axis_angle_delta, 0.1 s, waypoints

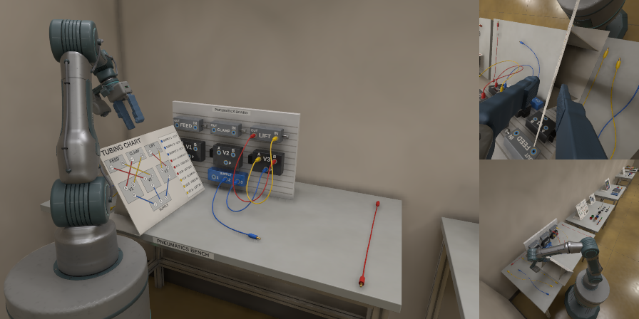R 425 199 299, 3 -50 -87, -6 87 -50, 35. Base. Camera -523 -722 593, 85 43 -31, 46 -89 3

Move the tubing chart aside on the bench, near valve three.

position: 0.0 -2.2 -4.0; rotation: -0.68 0.69 -0.25 0.1; gripper: 3.4
base: 0.0 0.1 0.0
